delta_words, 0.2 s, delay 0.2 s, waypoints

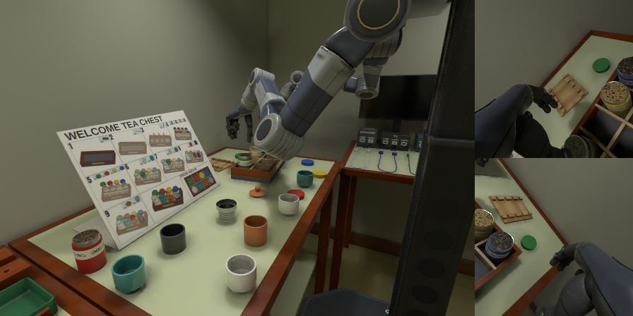R 164 214 1216, 0 100 0, -99 0 13, 67, tips 15 6 124, 24 88 125, 6 88 125, -10 40 66, -21 39 59. L 9 215 948, 0 100 1, 71 0 -71, 66, tips 15 -6 125, 24 -87 125, 6 -87 125, -10 -40 66, -22 -39 59. Base. Camera 368, -1 30 95, 100 3 0

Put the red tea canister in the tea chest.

R away 1 tipaway 0 close 1t500500500i500500500m500500500r500500500l500500500 L left 55 down 1 near 86 ccw 7 close 1t500500500i500500500m500500500r500500500l500500500 B500500500
